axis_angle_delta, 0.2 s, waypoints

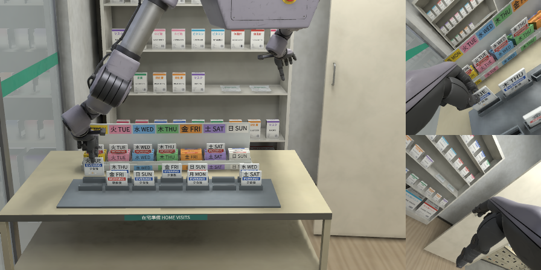R 768 -442 307, 25 -39 -89, 82 -40 41, 96, tips 15 -12 123, 26 105 124, 5 106 125, -16 106 122, -40 102 103. L 395 443 99, 14 -4 -99, -95 28 -14, 0, tips 15 -39 124, 21 -54 126, 5 -54 125, -11 -40 63, -27 -38 57. Base. Camera -1300 515 700, 92 -26 -30, -27 -96 0

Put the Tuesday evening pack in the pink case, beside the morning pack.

right position: 0.0 0.0 0.1
left position: 2.6 -1.8 3.0; rotation: 0.02 0.62 0.78 0.7; gripper: 0.0; thumb: 0.2 -1.4 -0.5; index: -0.1 0.9 -0.3; middle: 0.0 0.5 -0.2; ring: 0.0 0.0 -0.2; little: 0.0 0.0 -0.2
base: 0.0 0.0 0.0
